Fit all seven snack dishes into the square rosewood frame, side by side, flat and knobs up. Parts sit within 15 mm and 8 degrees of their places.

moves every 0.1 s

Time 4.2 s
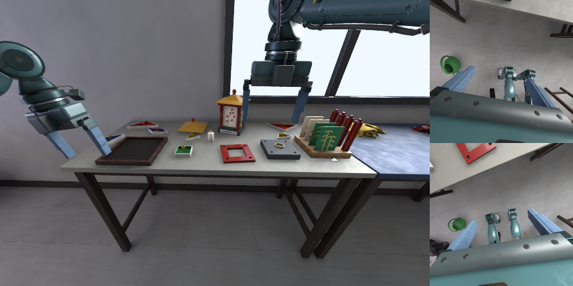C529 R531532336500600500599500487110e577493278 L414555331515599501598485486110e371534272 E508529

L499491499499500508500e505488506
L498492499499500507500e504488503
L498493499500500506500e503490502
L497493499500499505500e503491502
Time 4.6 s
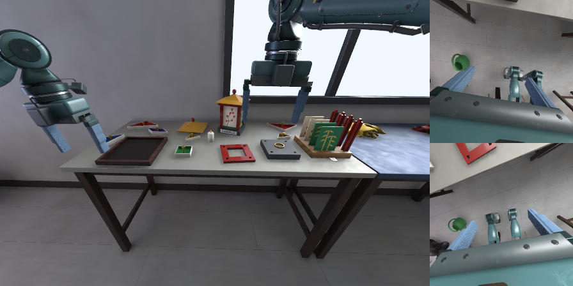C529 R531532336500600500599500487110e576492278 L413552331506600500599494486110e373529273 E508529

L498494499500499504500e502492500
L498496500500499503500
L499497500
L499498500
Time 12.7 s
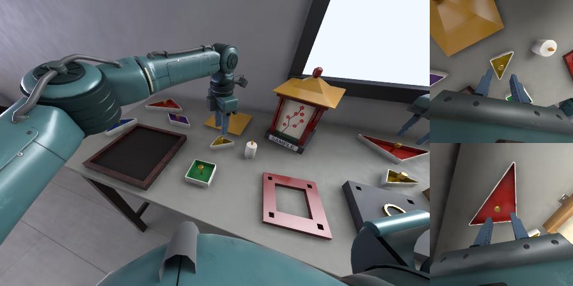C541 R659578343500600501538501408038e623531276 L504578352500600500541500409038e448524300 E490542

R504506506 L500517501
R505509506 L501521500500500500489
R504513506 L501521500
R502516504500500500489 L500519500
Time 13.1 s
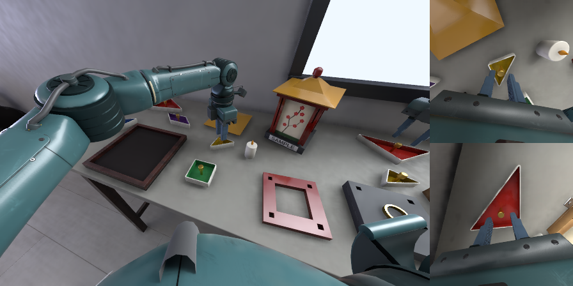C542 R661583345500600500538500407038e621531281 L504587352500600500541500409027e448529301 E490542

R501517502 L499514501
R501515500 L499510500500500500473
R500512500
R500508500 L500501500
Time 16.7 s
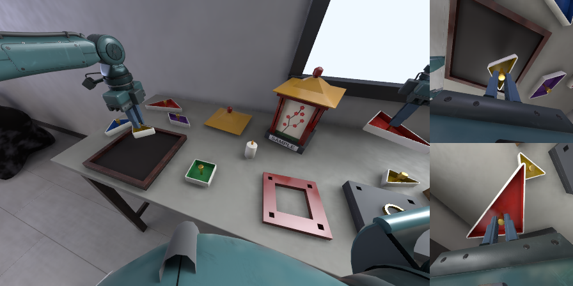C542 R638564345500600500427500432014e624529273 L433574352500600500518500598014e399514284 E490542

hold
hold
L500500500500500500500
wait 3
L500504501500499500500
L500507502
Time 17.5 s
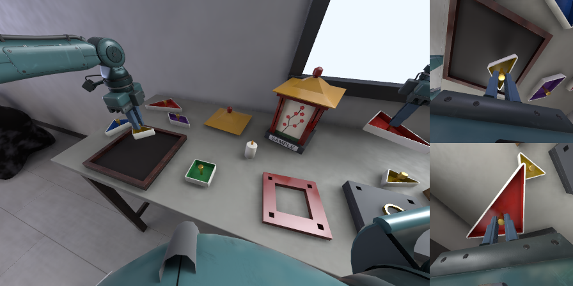C541 R638564345500600500427500432014e624529273 L433575352500600500517500599014e398514285 E490542

L499511502500499500500
L499513501500499500500
L500516500
L500517500
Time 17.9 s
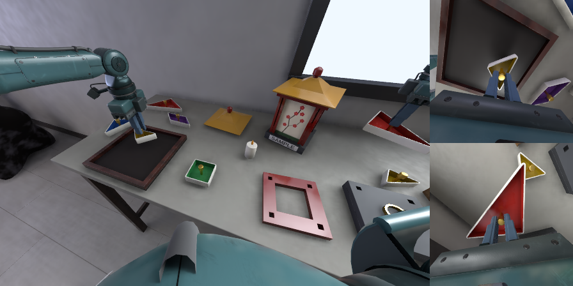C541 R638564345500600500427500432014e624529273 L432580353500600500516500599014e398517285 E490542

L500517500
L500515500
L500512500
L500508500
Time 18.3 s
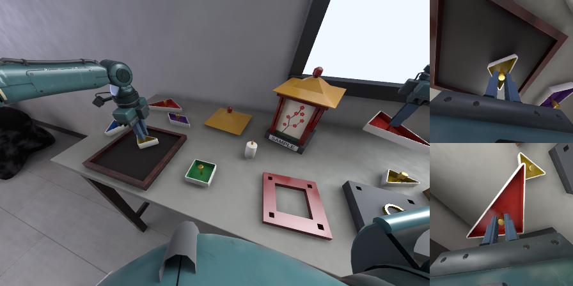C542 R638565345500600500427500432014e624529273 L432587353500600500516500599014e398520286 E490542

L500505500
L500503500
hold
hold
L500501500500500500524
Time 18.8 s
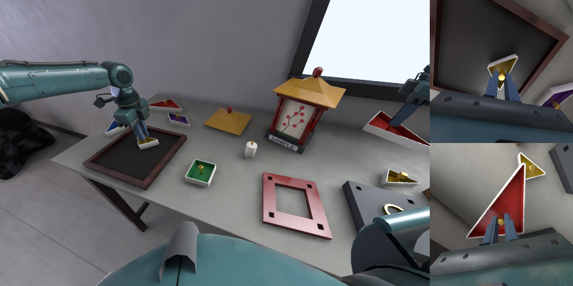C541 R638565345500600500427500432014e624529274 L432587353500600500516500599015e398520286 E490542

L500498500
L500487500e501491498
L500475500e502486497
L500466500e503484496
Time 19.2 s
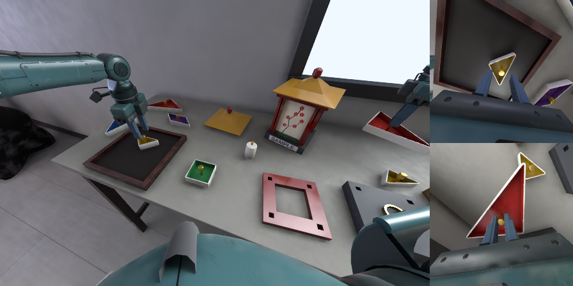C541 R638565345500600500427500432014e624529273 L432581353500600500516500599038e398518286 E490542

L500463500
L500469500
L500480499
L500492499
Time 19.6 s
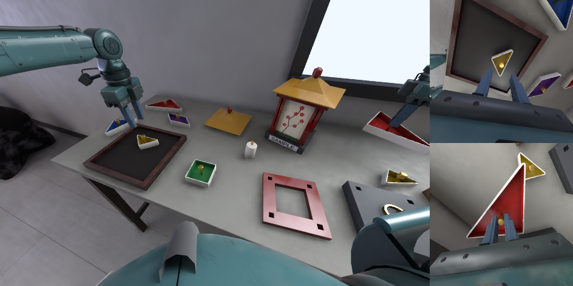C541 R638565345500600500427500432014e624529273 L432570353500600500516500599038e399513285 E490542

L500497500
hold
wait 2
B501503497
B505509492
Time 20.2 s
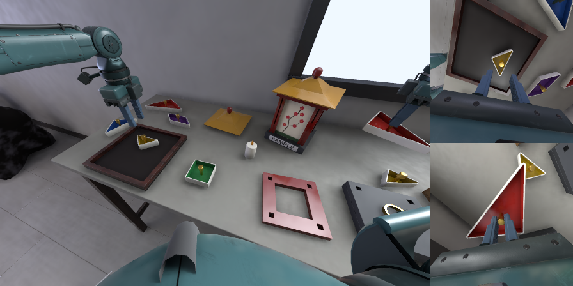C541 R638565345500600500427500432014e624529273 L432570353500600500516500599038e399513284 E490542

B509515487
B513521482
B516526478
B519530474
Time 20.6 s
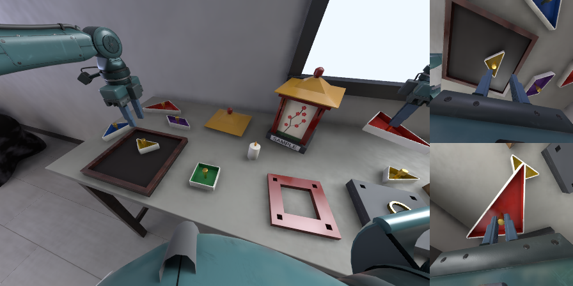C541 R638565345500600500427500432014e624529273 L432570353500600500516500599038e399513285 E490542

B521533471
B522535469
B522536468
B523536468
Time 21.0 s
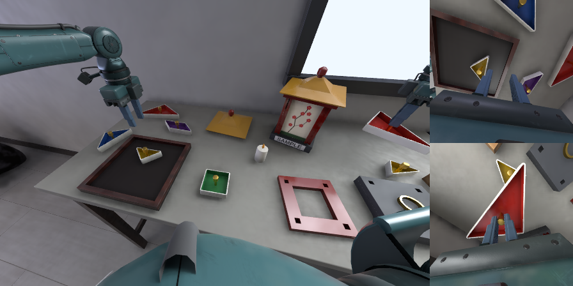C541 R638565345500600500427500432014e624529273 L432570353500600500516500599038e399513284 E490542

B522534470
B521532472
B518529474
B516525477
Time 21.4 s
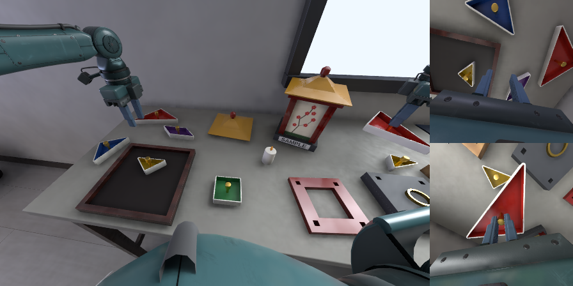C542 R638565345500600500427500432014e624529273 L432570353500600500516500599038e399513284 E490542

B512520482
B509515487
B505509493
hold
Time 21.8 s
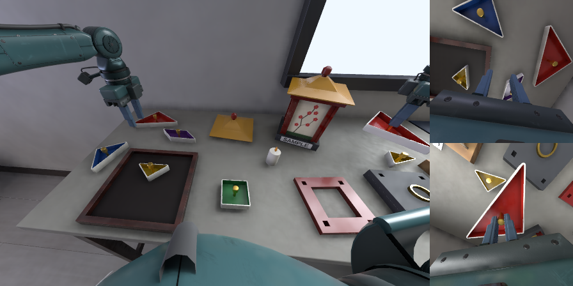C542 R638565345500600500427500432014e624529273 L432570353500600500516500599038e399513284 E490542

hold
hold
hold
hold
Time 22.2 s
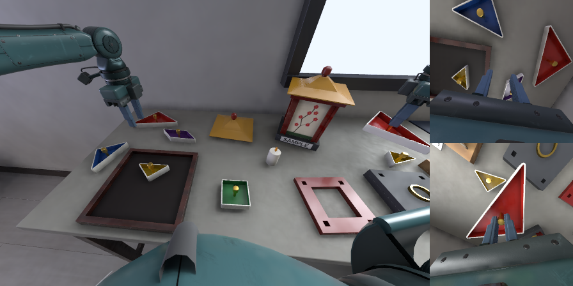C541 R638565345500600500427500432014e624529273 L432570353500600500516500599038e399513284 E490542

R496500489500503500500
R492500479500506500500
R493499480500505500500
R495499488500503500500
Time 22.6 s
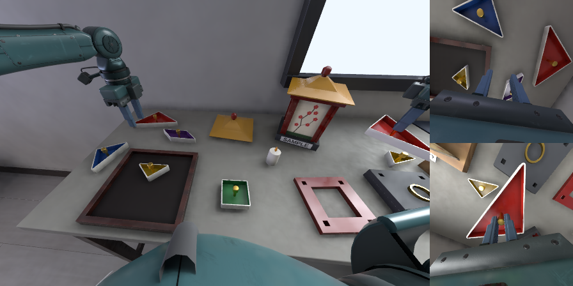C541 R636565338500600500423500436014e627534268 L432570353500600500516500599038e399513285 E490542

R496500493500502500500
R496500493500502500500
R497499493500502500500
R497499493500502500500
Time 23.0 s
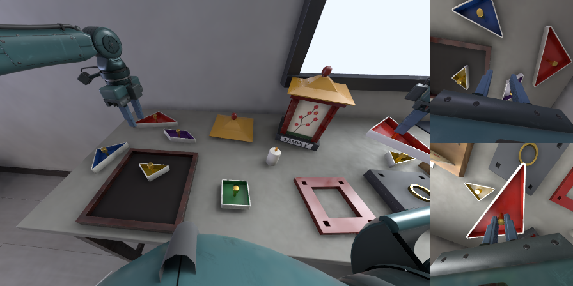C541 R634565335500600500421500439014e628536265 L432570353500600500516500599038e399513284 E490542

R497500494499502500500
R497500493499502501500
R497500493500502501500
R497499493500502500500
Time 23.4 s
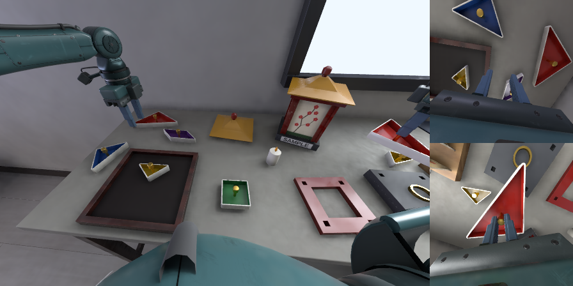C541 R633565332500600500419500441014e628538263 L432570353500600500516500599038e399513284 E490542

R496499493500502500500
R496500493500502500500
R497500493500502500500
R497500494
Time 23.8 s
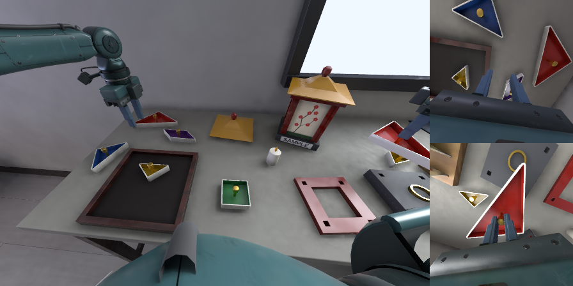C541 R632565329500600500417500444014e629540261 L432570353500600500516500599038e399513284 E490542

R496500494500502500500
R496501493e501501493 Le500501500
R497500492500502500500e502499493
R488499482500505500500e503499483 Le500500500
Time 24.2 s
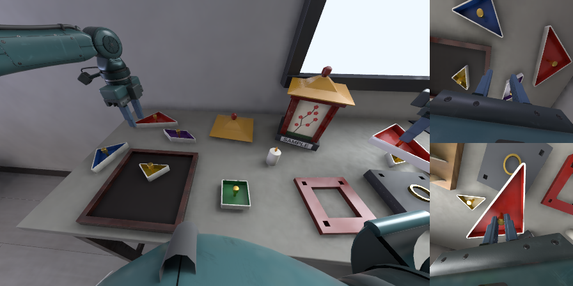C542 R630565326500600500416500446014e629542259 L432570353500600500516500599038e399513284 E490542

R470498466500511500500e505502469
R453498455500515500500e504502463
R443498458500515500500
R438500467499514501500
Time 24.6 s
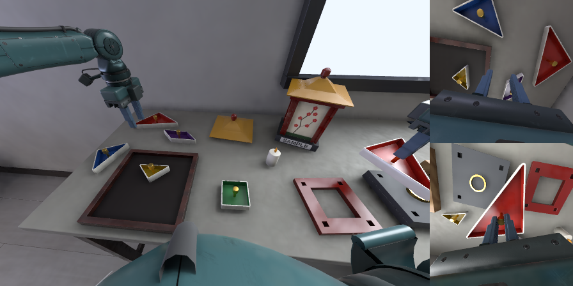C541 R610566310501600500407501463014e631543246 L432571353500600500516500599038e399513285 E490542

R434501474499513501500
R432501480499512501500
R431501484500512501500
R429500488500513501500
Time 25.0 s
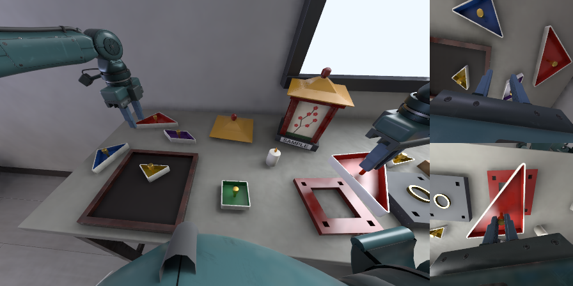C541 R583566302501600500402501481014e631541250 L432571353500600500516500599038e399513285 E490542

R428500490500513501500
R429501492499514501500
R428501493499515501500
R428501494500515501500
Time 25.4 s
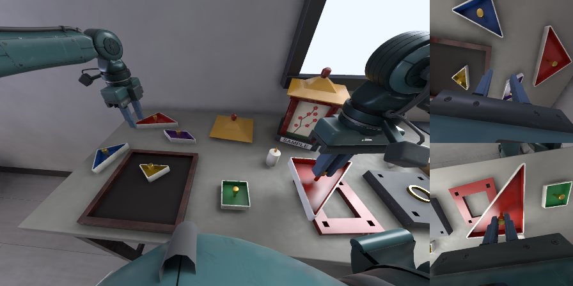C541 R553567298500600500400500501014e624536275 L432571353500600500516500599038e399513285 E490542

R428501496500516500500
R428501497500516500500e442477568
R428500497500516500500e435474558
R428500497500516500500
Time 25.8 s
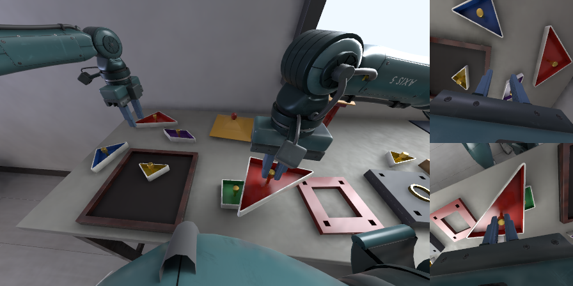C542 R524566297501600499403501523014e601526304 L432570353500600500516500599038e399513284 E490542

R428500498500516501500
R428501498501516501500
R428501498501516500500
R427502497501515500500
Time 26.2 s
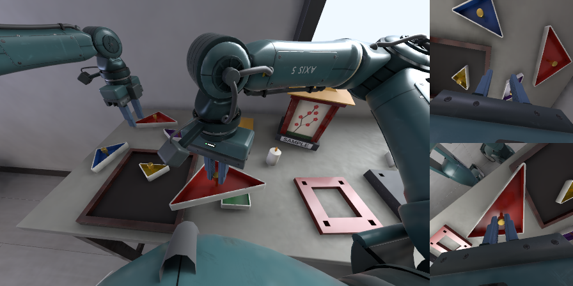C541 R495567295501600499411501545014e570519317 L432570353500600500516500599038e399513284 E490542

R428504497501514500500
R429506497501513501500
R429508496501513501500
R433509496501512500500
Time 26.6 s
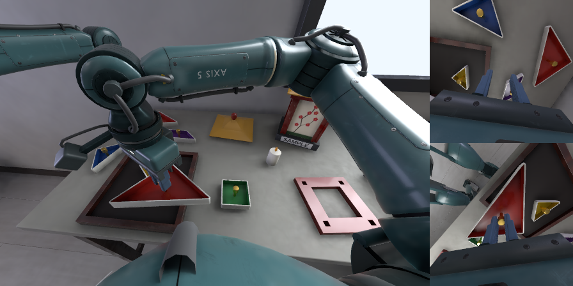C542 R466570293500600498420501560014e541517317 L432570353500600500516500599038e399513284 E490542

R440510496501510500500
R453509497502508501500
R469506499502505501500
R483503500
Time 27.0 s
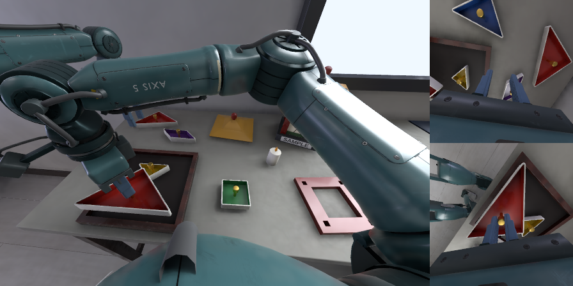C541 R449573291500600499426500568014e522518312 L432570353500600500516500599038e399513285 E490542

hold
hold
hold
hold
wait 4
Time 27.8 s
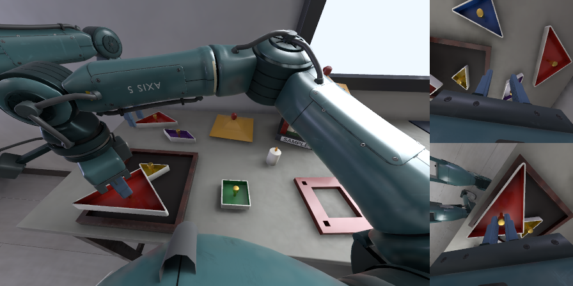C541 R448573291500600500426500568014e521518311 L432570353500600500516500599038e399513284 E490542

R500503502500501500500
R500507502
R500511502500501500500
R500513501500501500500
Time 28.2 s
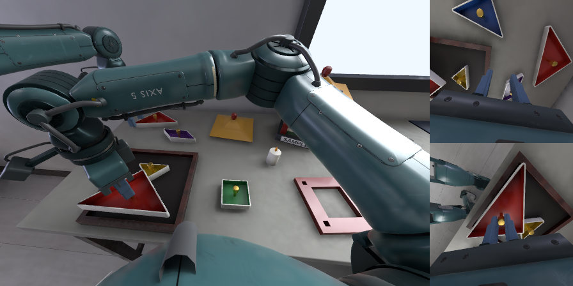C541 R448577292500600500427500569014e521519312 L432570353500600500516500599038e399513284 E490542

R500515501
R500516500
R500516500
R500515499
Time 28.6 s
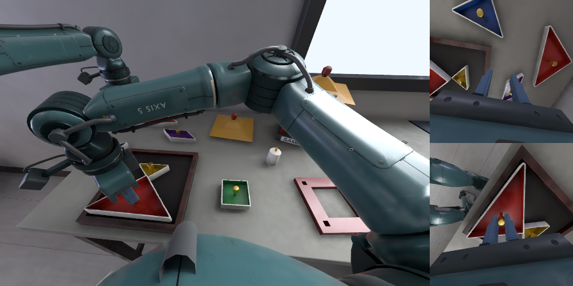C541 R448583292500600500428500569014e521522312 L432570353500600500516500599038e399513284 E490542

R500512498
R500509498
R500505499
R500503499
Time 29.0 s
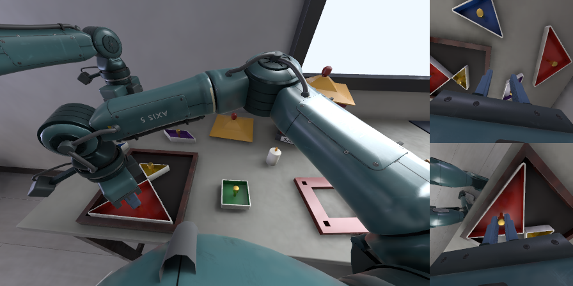C541 R448587292500600500428500569014e520524313 L432570353500600500516500599038e399513284 E490542

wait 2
R500500500
hold
R500500500500500500523
hold
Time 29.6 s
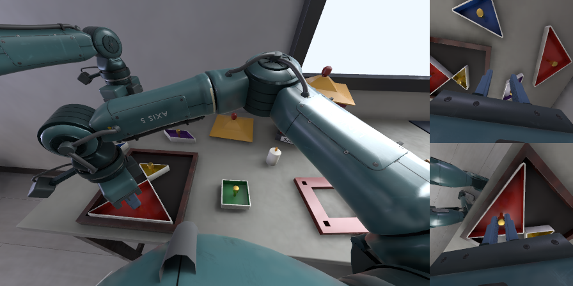C541 R448587291500600500427500569020e520524313 L432570353500600500516500599038e399513284 E490542

R500499500
hold
R500497500
R500489500
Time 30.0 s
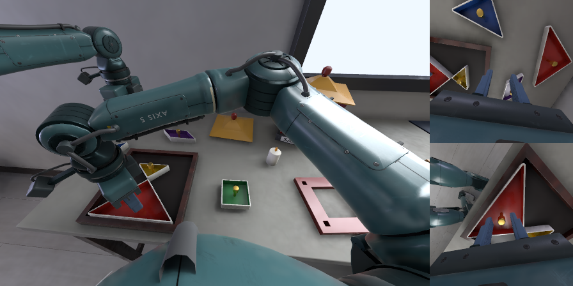C541 R448586291500600500427500569037e520524313 L432570353500600500516500599038e399513284 E490542

R502479501 L502500501
R513471502500495500500 L510500504500499500500
R528470504499489500500 L521500508
R546478507499482500500 L536501515500498500500
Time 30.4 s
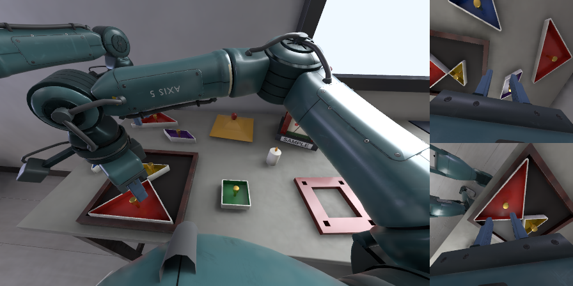C541 R456574293499600500421500561037e526519314 L438570355500600500514500599038e402513287 E490542

R559488509500476499500 L547504519500497500500
R567495509500473500500 L550513520500496500500e545508523
R570499509500472500500 L545521518500497500500e542512520
R570501509499472499500 L532522514500498500500
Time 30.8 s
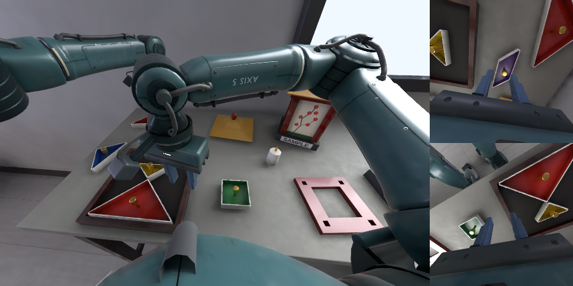C541 R480572296499600500405499531037e552519319 L456575362500600500510500599038e420517296 E490542

R568502510499473499500 L519517509
R562505508500475499500 L508509504
R554509507500478499500
R538513505500484499500
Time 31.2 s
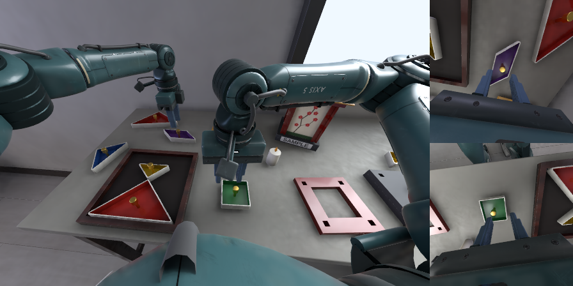C541 R508575300500600500400500493037e579525316 L461579364500600500510500600038e425520298 E490542

R523514503500491500500
R510509501500496500500
hold
hold
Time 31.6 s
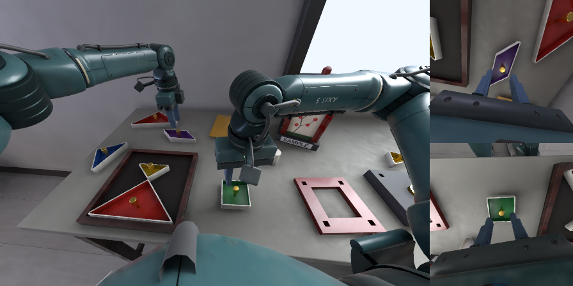C541 R512578300500600500401500487037e586529314 L461579364500600500510500600038e424520298 E490542

hold
hold
R500505501 L500504501
R500510501 L500510501
R500515501 L501516501
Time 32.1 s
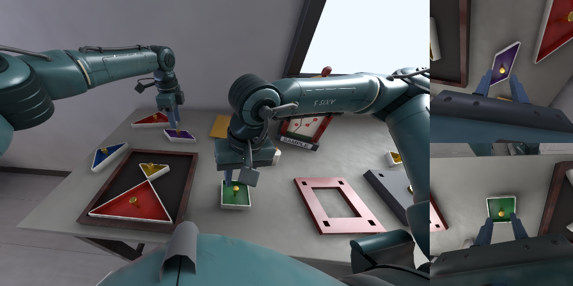C541 R512580301500600500401500488037e586530314 L461581364500600500510500600038e425521298 E490542

R499518501500500500489 L501519501500499500489
R499519501 L501519501
R500517500 L500518500
R500512500 L500513500
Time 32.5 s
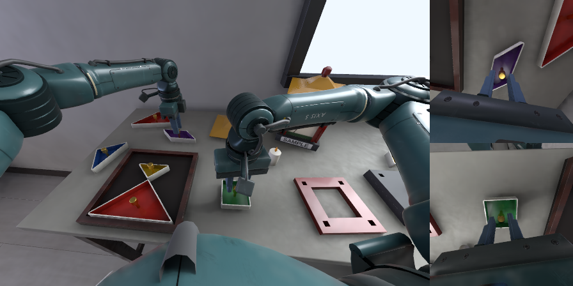C542 R511587301500600500401500488026e586534315 L461588365500600500509500600027e424525299 E490542

R500508500 L500508500
R500504500 L500504500
hold
hold
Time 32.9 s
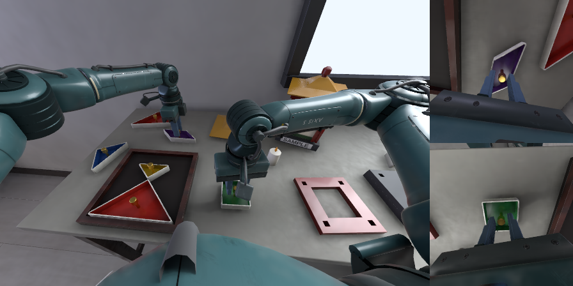C541 R511590301500600500401500488026e586535315 L461591365500600500509500600027e424526299 E490542

R500500500500500500473 L500499500500500500473
hold
hold
L500500500
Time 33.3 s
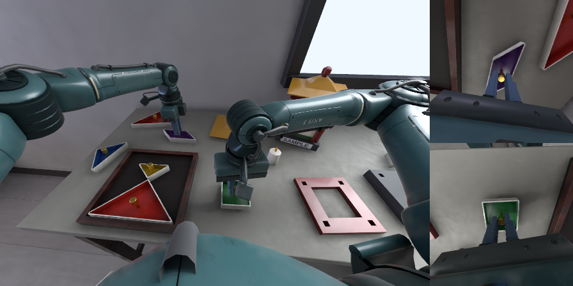C541 R511590301500600500401500488014e586535315 L461591365500600500509500600015e424526299 E490542

hold
hold
R500490500 L500491500
R499479500 L499480499e501487497
R493467502 L497467494
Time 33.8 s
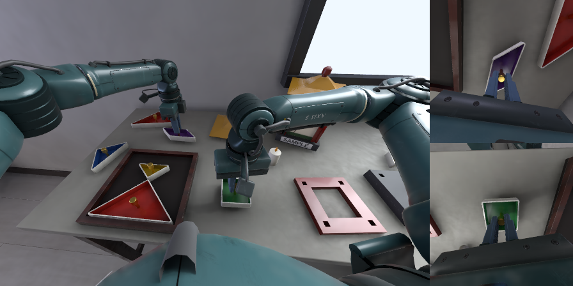C542 R511585301500600500401500488014e586533315 L461587364500600500509500600014e424524299 E490542

R485460503 L494460486
R472461504 L487461473
R461467506 L480468460500499500500
R456478507 L475480451500498500500e452475469
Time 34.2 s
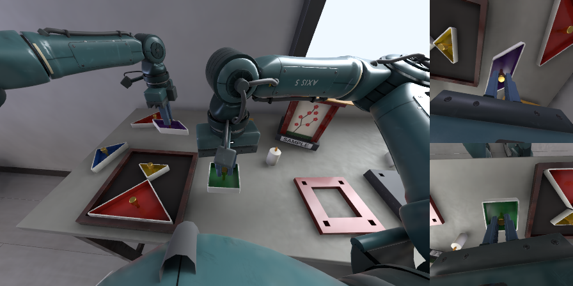C541 R503571302500600500401500488014e574524317 L457573357500600501509500600014e413513292 E490542

R459488506 L474490449499498500500e453482466
R470495505 L477502453e459491469
R481498503 L480511460499499500500e467499475
R492500502 L486515473499499500500e477503483
